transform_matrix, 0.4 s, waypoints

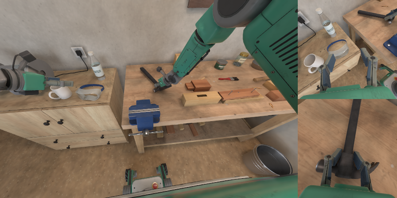R 649 -146 513, 58 26 -77, 39 -92 -2, 33. L 510 319 703, 68 -35 -64, -44 -90 2, 69. Base. Camera 123 -7 986, 64 -9 -76, -13 -99 0
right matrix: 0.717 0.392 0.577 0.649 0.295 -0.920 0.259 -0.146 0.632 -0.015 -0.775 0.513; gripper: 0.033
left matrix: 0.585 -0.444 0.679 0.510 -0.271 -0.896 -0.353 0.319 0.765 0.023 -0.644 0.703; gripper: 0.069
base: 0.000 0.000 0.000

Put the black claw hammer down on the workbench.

right matrix: 0.705 0.392 0.591 0.649 0.296 -0.920 0.256 -0.148 0.644 -0.006 -0.765 0.508; gripper: 0.000
left matrix: 0.583 -0.445 0.680 0.509 -0.270 -0.895 -0.355 0.319 0.767 0.023 -0.642 0.703
